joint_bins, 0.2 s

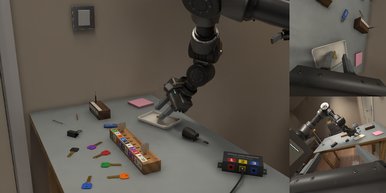R joints 75 30 -58 85 -57 46 -113, 535 -34 269, -31 93 -19, 94 27 -20, 110. L joints -62 137 25 108 -41 -35 58, 590 483 44, 56 36 -75, 82 -9 57, 30. Torso joints 702. Camera -319 1002 452, 85 -43 -32, -45 -89 0

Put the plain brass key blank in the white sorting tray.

128 128 128 128 128 128 128 255 134 125 126 139 123 123 132 69 128
